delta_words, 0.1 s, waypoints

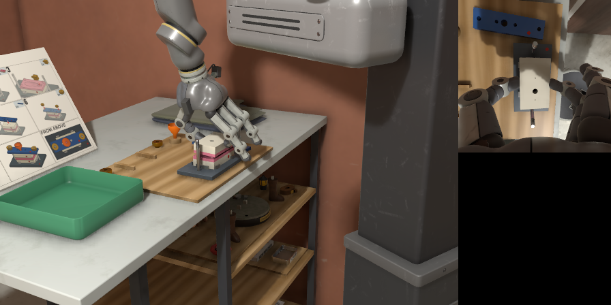R -44 402 1217, 21 94 27, 87 -5 -50, 49, tips 0 -37 164, 30 94 176, 0 36 166, -30 95 176. Base. Camera 470, -1 33 94, 100 3 0

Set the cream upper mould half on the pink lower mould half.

R left 2 down 5 near 1 tipaway 0 close 14t500519492i500500500m500474491r500501499 B501500500
